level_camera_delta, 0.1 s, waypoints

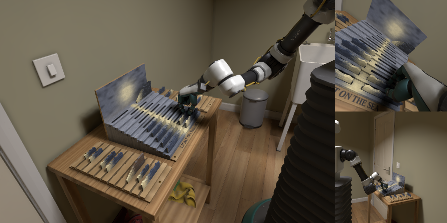R 53 444 735, -9 99 5, -85 -10 52, 4, tips 15 32 125, 15 61 125, 6 42 71, -10 39 63, -22 39 58. Base. Camera 1354, -3 52 86, 100 6 0

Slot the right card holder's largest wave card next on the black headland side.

R497480507500500500499t500501500i500500499m500501503r500500502l500500500 B500500500
